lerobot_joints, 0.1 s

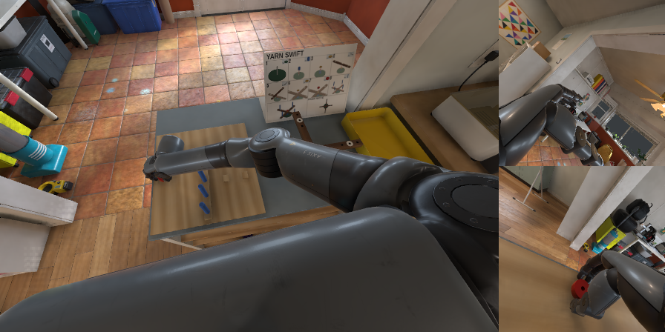R joints 62 -7 -88 49 67 -29 0, 500 262 24, 0 1 -100, 30 96 1, 38, tips 16 19 123, 26 73 125, 6 73 124, -13 40 66. L joints -14 61 69 133 -138 64 -71, 436 460 693, 99 -13 1, -13 -96 -24, 96, tips 17 13 122, 29 -106 123, 6 -107 125, -18 -107 121. Torso joints 761. Base. Head -13 62. Camera 113 -15 697, 46 -11 -88, -23 -97 0
{"right_j1.pos": 62.2, "right_j2.pos": -6.8, "right_j3.pos": -88.0, "right_j4.pos": 49.3, "right_j5.pos": 67.2, "right_j6.pos": -29.5, "right_j7.pos": 0.4, "right_grip.pos": 40, "right_thumb_x.pos": 16.5, "right_thumb_y.pos": 18.8, "right_thumb_z.pos": 123.4, "right_index_x.pos": 25.9, "right_index_y.pos": 73.3, "right_index_z.pos": 124.5, "right_middle_x.pos": 5.6, "right_middle_y.pos": 73.2, "right_middle_z.pos": 124.4, "right_ring_x.pos": -13.1, "right_ring_y.pos": 40.2, "right_ring_z.pos": 66.3, "left_j1.pos": -14.3, "left_j2.pos": 61.0, "left_j3.pos": 68.9, "left_j4.pos": 133.3, "left_j5.pos": -138.0, "left_j6.pos": 64.1, "left_j7.pos": -70.8, "left_grip.pos": 100, "left_thumb_x.pos": 16.8, "left_thumb_y.pos": 12.6, "left_thumb_z.pos": 122.0, "left_index_x.pos": 29.1, "left_index_y.pos": -106.0, "left_index_z.pos": 123.5, "left_middle_x.pos": 5.6, "left_middle_y.pos": -106.9, "left_middle_z.pos": 124.6, "left_ring_x.pos": -18.0, "left_ring_y.pos": -107.0, "left_ring_z.pos": 121.0, "t1.pos": 761.3, "forward.pos": 0.0, "left.pos": 0.0, "turn_left.pos": 0.0, "pan.pos": -13.4, "tilt.pos": 61.6}

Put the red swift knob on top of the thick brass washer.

{"right_j1.pos": 62.5, "right_j2.pos": -7.2, "right_j3.pos": -88.7, "right_j4.pos": 48.5, "right_j5.pos": 68.2, "right_j6.pos": -29.0, "right_j7.pos": -0.1, "right_grip.pos": 20, "right_thumb_x.pos": 16.6, "right_thumb_y.pos": 22.7, "right_thumb_z.pos": 123.4, "right_index_x.pos": 25.9, "right_index_y.pos": 68.3, "right_index_z.pos": 124.6, "right_middle_x.pos": 5.6, "right_middle_y.pos": 68.1, "right_middle_z.pos": 124.4, "right_ring_x.pos": -13.1, "right_ring_y.pos": 40.2, "right_ring_z.pos": 66.2, "left_j1.pos": -14.3, "left_j2.pos": 61.0, "left_j3.pos": 68.7, "left_j4.pos": 133.1, "left_j5.pos": -138.1, "left_j6.pos": 63.9, "left_j7.pos": -70.8, "left_grip.pos": 100, "left_thumb_x.pos": 16.8, "left_thumb_y.pos": 12.6, "left_thumb_z.pos": 122.0, "left_index_x.pos": 29.1, "left_index_y.pos": -105.9, "left_index_z.pos": 123.5, "left_middle_x.pos": 5.6, "left_middle_y.pos": -106.9, "left_middle_z.pos": 124.6, "left_ring_x.pos": -18.0, "left_ring_y.pos": -107.0, "left_ring_z.pos": 121.0, "t1.pos": 761.0, "forward.pos": 0.0, "left.pos": -0.1, "turn_left.pos": 0.0, "pan.pos": -13.4, "tilt.pos": 61.6}
